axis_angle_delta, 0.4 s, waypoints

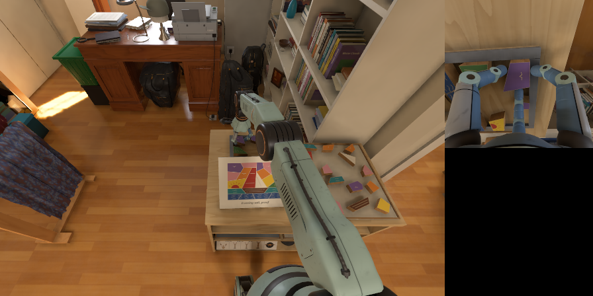R 681 114 37, -1 2 -100, 82 -57 -2, 48, tips 0 -32 146, 27 16 146, -28 16 147. Base. Camera 43 209 798, 60 -1 -80, -1 -100 0

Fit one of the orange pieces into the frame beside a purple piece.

position: 0.0 0.0 0.4; rotation: 0.05 1.00 -0.03 0.5; gripper: 5.0; thumb: 0.0 -0.1 0.0; index: 0.2 0.0 0.0; middle: -0.1 0.0 0.0
base: 0.0 0.0 0.0
